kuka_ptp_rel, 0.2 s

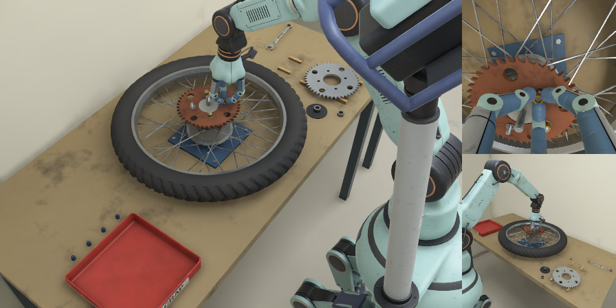R joints 0 23 92 5 51 -146, 521 19 148, 6 6 -100, -81 59 -1, 8, tips 0 -13 146, 10 6 146, -11 6 146. Torso joints 194. Base. Camera -168 777 1083, 44 -49 -75, -76 -66 -1

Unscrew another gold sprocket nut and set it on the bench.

PTP_REL {A1 0.07, A2 -0.28, A3 0.08, A4 0.22, A5 0.01, A6 -4.21}
GRIP(0.0)
